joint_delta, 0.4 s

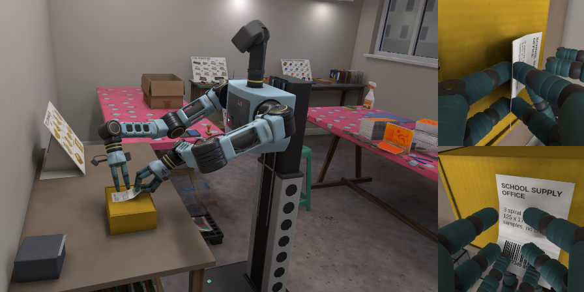R joints 53 7 -37 58 64 -93 123, 557 -23 117, -13 50 -86, -8 -87 -49, 20, tips 19 -18 131, 19 18 131, -19 17 131, -19 -18 131. L joints 74 13 -107 104 -161 84 105, 498 -21 105, 77 -1 -64, 64 -1 77, 0, tips 19 7 130, 19 -5 131, -19 -6 130, -19 6 131. Torso joints 692. Base. Camera 704 1200 729, -37 -86 -34, -93 37 6

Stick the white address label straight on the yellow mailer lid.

R494469487440483549472500t500500499i500500500m500500500r500500500 L500498494496501495504500t500495498i500507497m500506497r500492496 B500500500
